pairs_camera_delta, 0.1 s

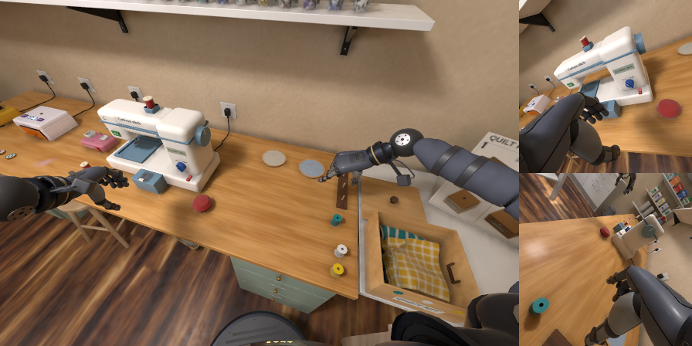R 261 28 656, -6 54 84, -99 -11 0, 66, tips 15 -10 124, 15 100 126, 6 43 75, -10 40 66, -22 39 60. L -381 59 528, 12 55 83, 13 82 -56, 54, tips 15 -12 125, 21 -81 125, 4 -81 125, -13 -82 122, -28 -84 109. Base. Head -8 48. Camera 657, 0 -67 -74

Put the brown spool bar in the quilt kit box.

R: position x=+10 y=-6 z=+6 rotation rx=-1.0 ry=+1.4 rz=+0.8 grip=-4 thumb thumb_x=+0 thumb_y=+4 thumb_z=+1 index index_x=-1 index_y=+0 index_z=+0 middle middle_x=+0 middle_y=+0 middle_z=+0 ring ring_x=+0 ring_y=+0 ring_z=+1 little little_x=+0 little_y=+0 little_z=+0 | L: position x=+0 y=+0 z=+0 grip=-1 thumb thumb_x=+0 thumb_y=+0 thumb_z=+0 index index_x=+0 index_y=+0 index_z=+0 middle middle_x=+0 middle_y=+0 middle_z=+0 ring ring_x=+0 ring_y=+0 ring_z=+0 little little_x=+0 little_y=+0 little_z=+0 | base forward=+0 left=+0 turn_left=+0.0
